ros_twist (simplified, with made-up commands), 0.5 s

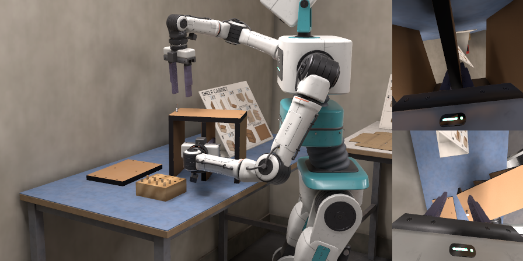R 490 -228 295, -5 -13 -99, -72 69 -5, 66. L 382 -146 125, -17 -99 2, 99 -17 0, 18. Base. Camera 299 1928 605, 6 -98 -21, -100 -6 0

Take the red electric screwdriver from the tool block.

right_twist: {linear: {x: -0.026, y: -0.153, z: 0.001}, angular: {x: -0.30, y: -0.09, z: -1.14}}
right_gripper: {position: 0.066}
left_twist: {linear: {x: 0.000, y: 0.000, z: 0.000}, angular: {x: 0.00, y: 0.00, z: 0.00}}
left_gripper: {position: 0.000}
cmd_vel: {linear: {x: 0.000, y: 0.000}, angular: {z: 0.000}}
